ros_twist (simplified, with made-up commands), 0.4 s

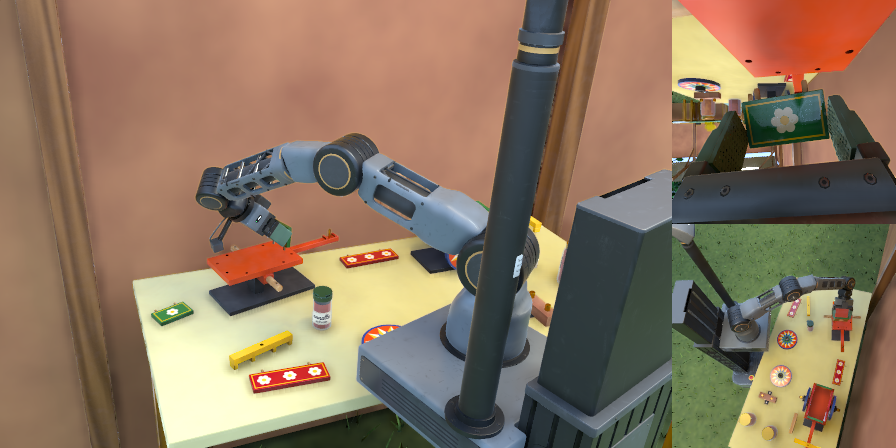R 613 88 916, -9 -71 -69, 100 -4 -9, 79. Base. Camera -498 811 1585, 70 -57 -44, -62 -79 4

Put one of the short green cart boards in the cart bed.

twist: {linear: {x: 0.023, y: -0.050, z: -0.033}, angular: {x: -0.34, y: -0.20, z: -0.01}}
gripper: {position: 0.069}
cmd_vel: {linear: {x: 0.000, y: 0.000}, angular: {z: 0.000}}
